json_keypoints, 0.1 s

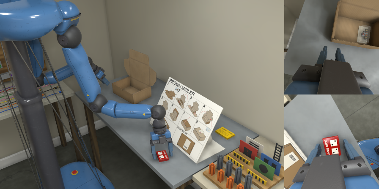R 274 -623 817, -13 -24 -96, -88 47 0, 76. L 428 114 906, 54 1 -84, 2 -100 0, 30. Base. Camera -478 -1474 1803, 53 69 -49, 77 -63 -6
{"right": {"points": [289.0, -594.3, 932.4, 316.1, -645.7, 817.0, 231.8, -600.4, 816.8]}, "left": {"points": [364.2, 112.5, 1007.6, 429.0, 88.7, 906.3, 428.0, 138.8, 906.3]}, "base": [0.0, 0.0, 0.000]}

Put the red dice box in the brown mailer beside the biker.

{"right": {"points": [288.8, -594.1, 932.7, 314.0, -644.5, 817.3, 233.3, -601.2, 817.1]}, "left": {"points": [364.1, 112.6, 1007.6, 428.9, 88.7, 906.3, 427.9, 138.9, 906.3]}, "base": [0.2, 0.0, 0.000]}
